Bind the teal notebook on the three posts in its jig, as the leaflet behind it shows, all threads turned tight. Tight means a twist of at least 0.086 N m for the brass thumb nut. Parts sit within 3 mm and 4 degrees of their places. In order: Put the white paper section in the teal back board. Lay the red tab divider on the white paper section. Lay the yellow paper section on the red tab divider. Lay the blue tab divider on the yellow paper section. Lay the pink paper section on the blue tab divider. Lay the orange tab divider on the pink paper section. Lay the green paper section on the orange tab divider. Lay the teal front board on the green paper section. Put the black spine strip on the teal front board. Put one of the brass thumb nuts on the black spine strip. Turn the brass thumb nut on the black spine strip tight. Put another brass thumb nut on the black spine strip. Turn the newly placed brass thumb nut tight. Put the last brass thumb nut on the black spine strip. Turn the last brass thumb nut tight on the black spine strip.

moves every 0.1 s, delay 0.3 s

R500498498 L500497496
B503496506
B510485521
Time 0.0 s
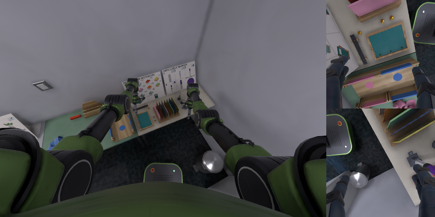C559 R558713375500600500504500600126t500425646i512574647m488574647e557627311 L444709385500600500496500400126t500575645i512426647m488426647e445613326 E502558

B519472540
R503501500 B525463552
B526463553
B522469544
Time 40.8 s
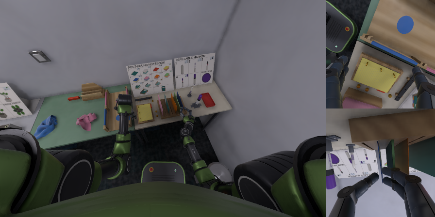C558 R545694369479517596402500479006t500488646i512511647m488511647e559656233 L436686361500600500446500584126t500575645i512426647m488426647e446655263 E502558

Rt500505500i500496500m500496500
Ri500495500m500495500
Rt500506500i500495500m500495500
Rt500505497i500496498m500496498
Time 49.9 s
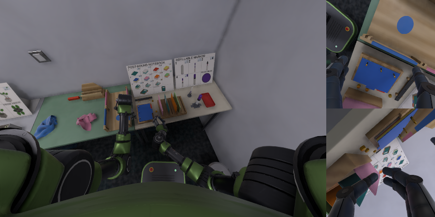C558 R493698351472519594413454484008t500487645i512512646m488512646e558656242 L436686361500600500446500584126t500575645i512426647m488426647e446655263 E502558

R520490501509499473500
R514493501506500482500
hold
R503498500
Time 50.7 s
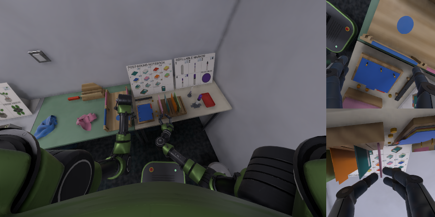C558 R503693353479518596402500478008t500487645i512512646m488512646e559656241 L436686361500600500446500584126t500575645i512426647m488426647e446655263 E502558

R498501512
R496502519
R496503519
R496502516500499500500
R497502513
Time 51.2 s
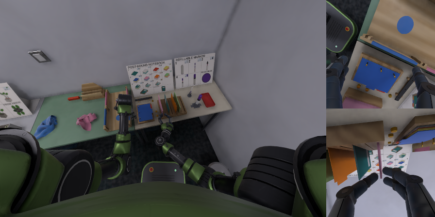C558 R503694356479518596402500478008t500487645i512512646m488512646e557656243 L436686361500600500446500584126t500575645i512426647m488426647e446655263 E502558

R498501509
hold
R500500502
hold
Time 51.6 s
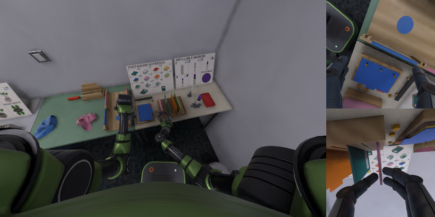C558 R502695360478518596403500478008t500487645i512512646m488512646e554656245 L436686361500600500446500584126t500575645i512426647m488426647e446655263 E502558

Rt500505500i500496500m500496500
hold
Rt500505500i500496500
Rt500500499i500496500
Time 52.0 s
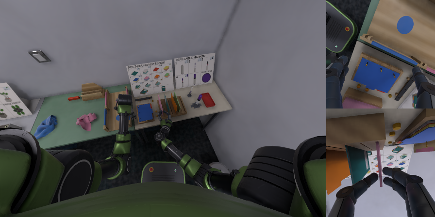C558 R501695361478518596403500478007t500487645i512512646m488511646e554656246 L436686361500600500446500584126t500575645i512426647m488426647e446655263 E502558

Rt500506497i500496498m500496498
Rt500518491i500487494m500487494
Rt500529483i500479489m500479489
Rt500530481i500477487m500477488
Rt500528481i500476487m500476487
hold
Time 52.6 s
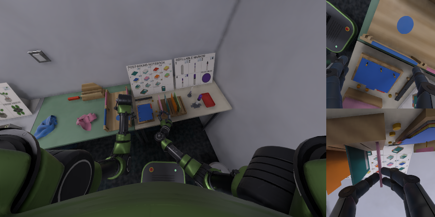C558 R501695361478518596403500478000t500492645i512508646m488508646e554656246 L436686361500600500446500584126t500575645i512426647m488426647e446655263 E502558

hold
R500492499t500527482
R500484499
R500472499
R501462499
R501448499
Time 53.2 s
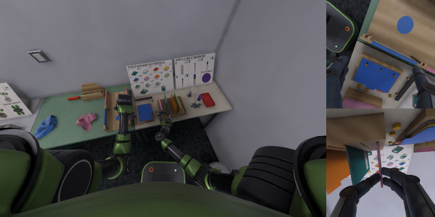C558 R501693361478518596403500478000t500493644i512508646m488508646e554656245 L436686361500600500446500584126t500575645i512426647m488426647e446655263 E502558

R501438499
R501431499
R500430499501500502500
R499439499500499508500
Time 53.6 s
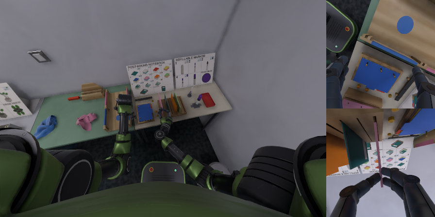C558 R502679361478518596403500478000t500493644i512508646m488508646e557656243 L436686361500600500446500584126t500575645i512426647m488426647e446655263 E502558

R497453498500497515500
R495473498498495522500
R493490497498494527500
R493502497497493531500
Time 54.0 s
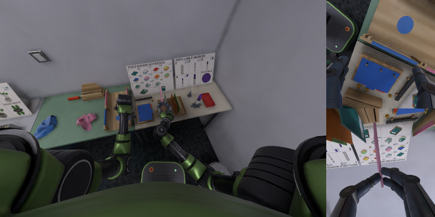C558 R501660361476517596403494477000t500493644i512508646m488508646e558656242 L436687361500600500446500584126t500575645i512426647m488426647e446655263 E502558

R492509497497492534500
R492513497496492535500t500526483i500475486
R491516497496492536500
R489520496496493535500
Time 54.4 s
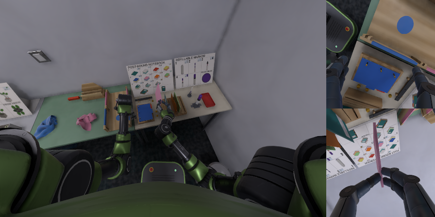C558 R498658361465510593412464471000t500494644i512508646m488509646e560656240 L436686361500600500446500584126t500575645i512426647m488426647e446655263 E502558

R486523496496493535500
R481532495495494535500
R476540494495495534500t500526484m500475486
R471549492495496531500
